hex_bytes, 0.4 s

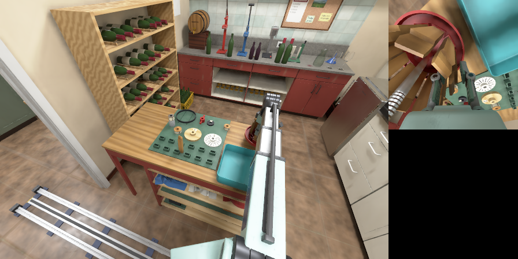R 399 672 690, 0 100 0, -76 0 -65, 30. Base. Camera 828, 0 69 73, 100 0 0

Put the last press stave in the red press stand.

8027FF61F800800800B07800800800
